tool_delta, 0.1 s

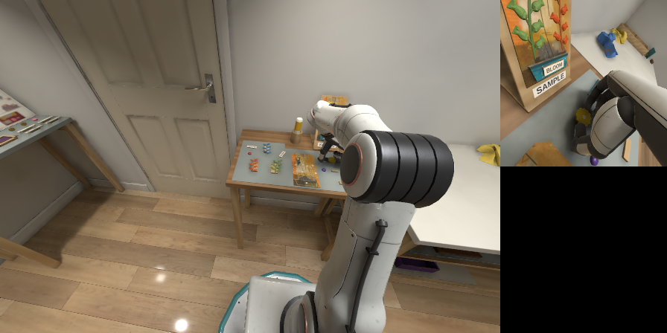R 391 535 599, 1 100 0, 99 -1 13, 19, tips 24 38 155, 24 94 157, 9 62 105, -14 57 94, -30 55 85. Base. Camera 536, 0 69 73, 100 0 0

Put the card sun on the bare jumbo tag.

R500500500500500500496t500502498i501497498m500499495r500500496l501500496 B500500500
